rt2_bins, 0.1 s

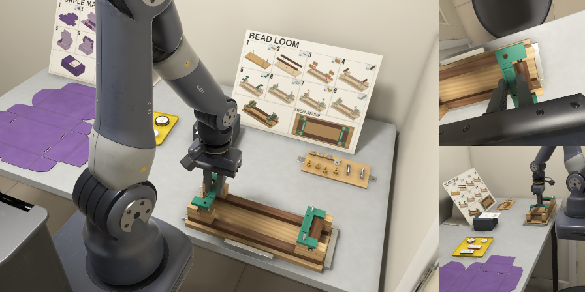R 295 -88 111, -1 0 -100, 0 100 0, 18. Base. Camera -317 -341 789, 72 28 -64, 38 -92 2

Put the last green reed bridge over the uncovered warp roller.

0 130 128 127 128 128 128 255 128 128 128
